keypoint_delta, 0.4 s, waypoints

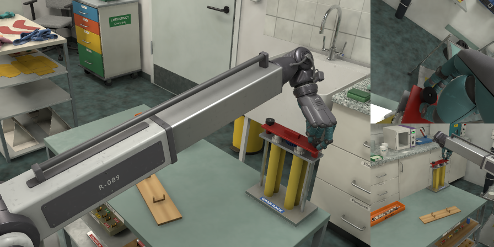R 378 546 878, 1 100 1, 48 0 -88, 22, tips 14 28 122, 24 65 123, 6 64 123, -7 29 64, -17 31 56. Base. Camera 818, 1 49 87, 100 -2 0

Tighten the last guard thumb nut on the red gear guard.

R499499500477500488523499514t500495500i500506500m500506500r500500500l500500501 B500500500
